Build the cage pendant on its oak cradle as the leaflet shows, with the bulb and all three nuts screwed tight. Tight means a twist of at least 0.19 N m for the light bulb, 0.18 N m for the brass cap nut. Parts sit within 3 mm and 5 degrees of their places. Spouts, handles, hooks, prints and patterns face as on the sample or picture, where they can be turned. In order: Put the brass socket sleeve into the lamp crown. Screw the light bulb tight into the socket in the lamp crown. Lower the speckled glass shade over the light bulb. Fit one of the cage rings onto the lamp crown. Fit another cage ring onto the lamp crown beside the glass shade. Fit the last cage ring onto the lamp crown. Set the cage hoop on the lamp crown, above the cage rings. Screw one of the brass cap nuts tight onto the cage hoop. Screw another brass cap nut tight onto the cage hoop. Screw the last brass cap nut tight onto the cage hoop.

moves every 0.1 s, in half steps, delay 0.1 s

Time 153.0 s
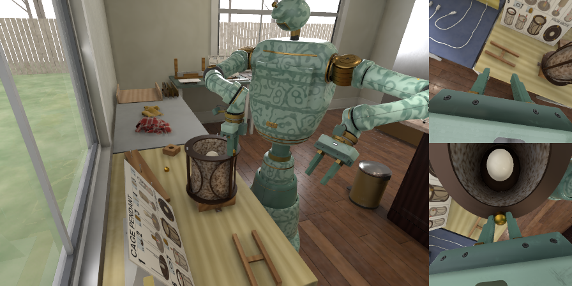C527 R517610446499600500558500581025e499553516 L578603400446578469449499586047e676550437

R502500501500612500500
R502500501501608498500
R500500500500586500500
R500500500500558500510
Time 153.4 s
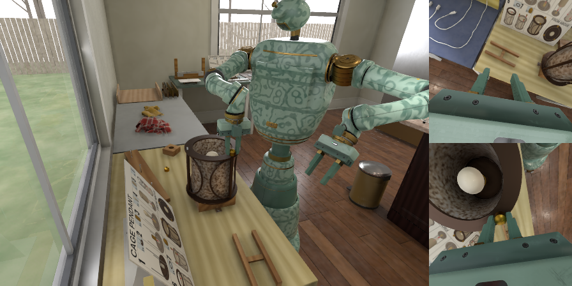C527 R517610446499600501599501516025e500556516 L578603400446578469449499586047e676550437

R500500500500530500500
hold
hold
R499498502498492499500
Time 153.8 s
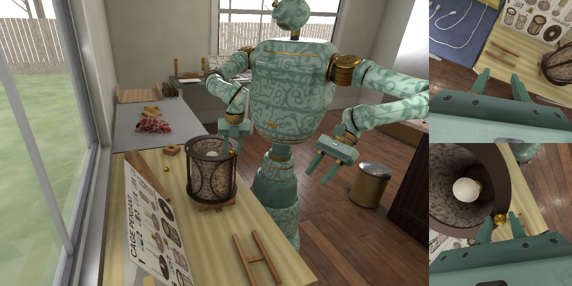C527 R517610446499600501600501497035e500557516 L578603400446578469449499586047e676550437

R500498500498456499500
R500500500500414500500
R502500501502394501500
R501498502500390500500
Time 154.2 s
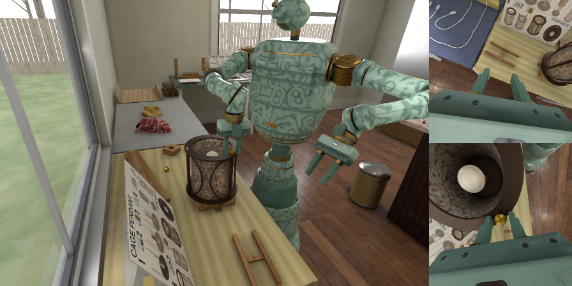C527 R517610446499600500593500537035e499556516 L578603400446578469449499586047e676550437

R499498502500390500500
R499498502500390500500e498490499
R500498500500390500500
R502500501500390500500
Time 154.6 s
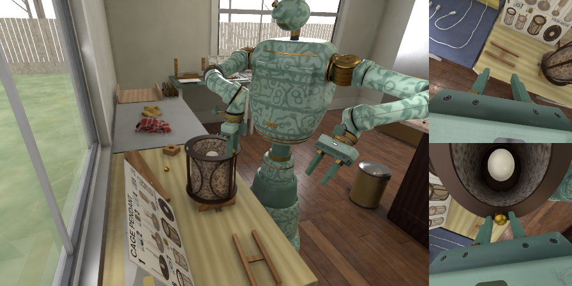C527 R517610446499600500538500592035e499552516 L578603400446578469449499586047e676550437

R500500500500390500500
R499498502500392500500
R499498502500392500500
R500498500500390500500
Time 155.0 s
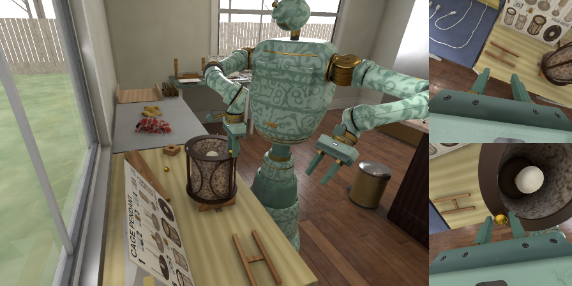C527 R517610446499600501452499588035e498548515 L578603400446578469449499586047e676550437

R502500501500390500500
R502498501500390500500
R499498502500390500500
R499498502500390500500
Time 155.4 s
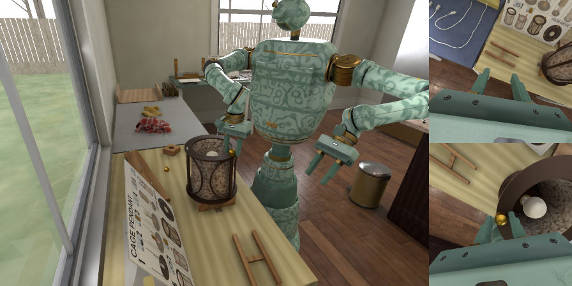C527 R518610446499600501407499536035e499546515 L578603400446578469449499586047e676550437

R500500500500390500500
R500500500500390500500
R500498500500390500500
R499498502500390500500e498496501
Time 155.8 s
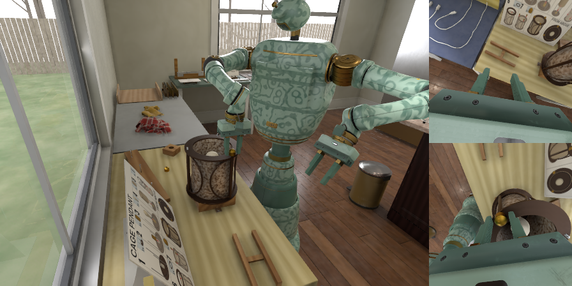C527 R517610446499600500409499458035e499543515 L578603400446578469449499586047e676550437

R499500502500390500500
R500500500501390498500
R500498500500390500500
R502498501500390500500
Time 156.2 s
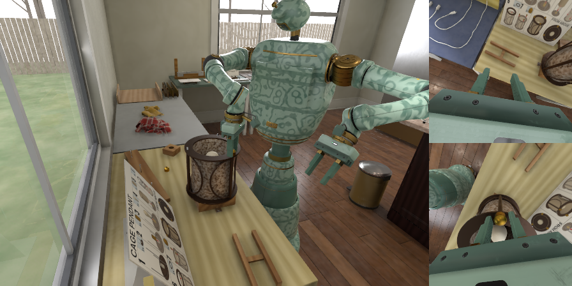C527 R517610446500600500467500406035e499542515 L578603400446578469449499586047e676550437

R501498502500390500500
R499500502500390500500
R500500500500390500500
R500498500500390500500
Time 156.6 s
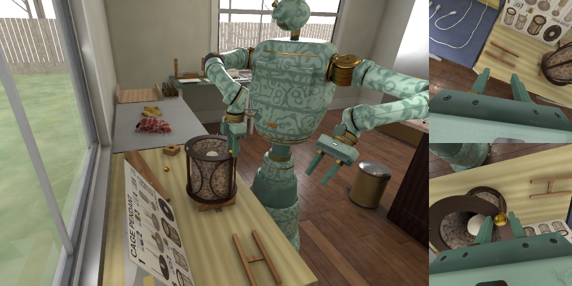C527 R517610446500600500545500411035e499539515 L578603400446578469449499586047e676550437

R500498500500390500500
R502498501500398500500
R501500502500434500500
hold
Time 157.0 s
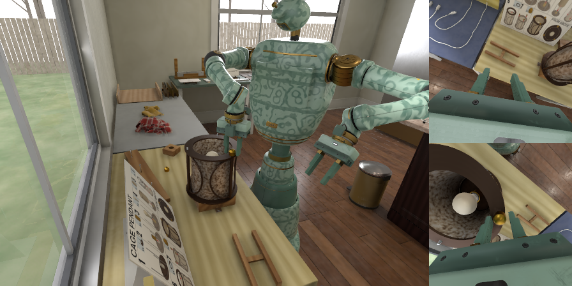C527 R517610446500600500594500465035e500538514 L578603400446578469449499586047e676550437

hold
R500498500500500500465
hold
hold
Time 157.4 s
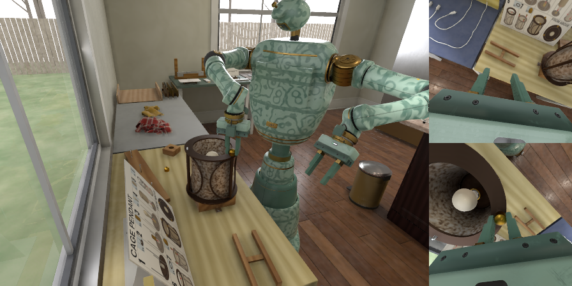C527 R517610446500600500595500470024e499538514 L578603400446578469449499586047e676550437

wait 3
R502498501500546500500
R502498501500594500500
R501498502500614500500e496512501
R501498502500614500500
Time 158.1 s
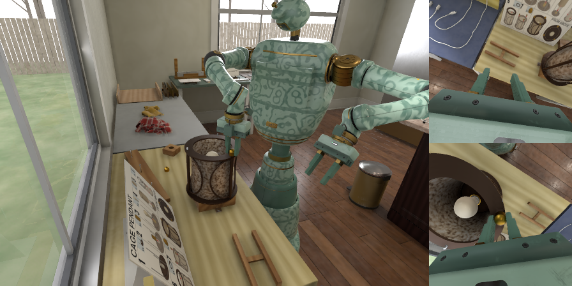C527 R517610446500600500581500441024e499538514 L578603400446578469449500586047e676550437

R501498502500616500500
R501498502500616500500
R501498502500616500500
R501498502500616500500
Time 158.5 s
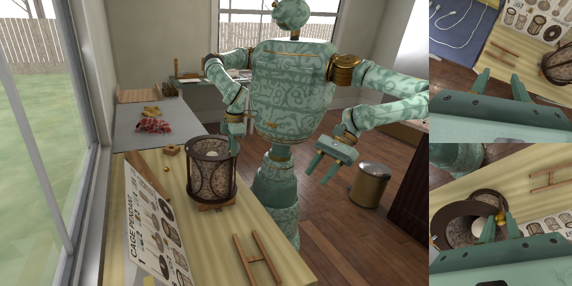C527 R517610446499600500511500401024e499540515 L578603400446578469449499586047e676550437

R501498502500616500500
R501498502500614500500
R502498501500614500500
R502498501500616500500e500518500
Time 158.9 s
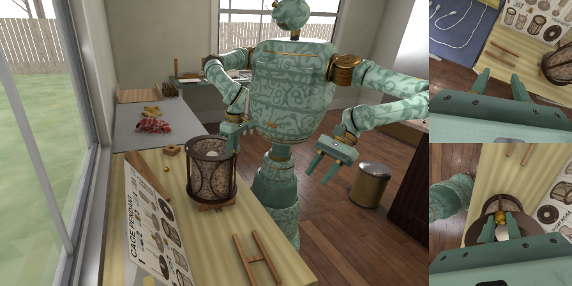C527 R517610446499600500434499425024e498542515 L578603400446578469449499586047e676550437

R502498501500616500500
R502498501500614500500
R502498501500616500500
R502498501500614500500
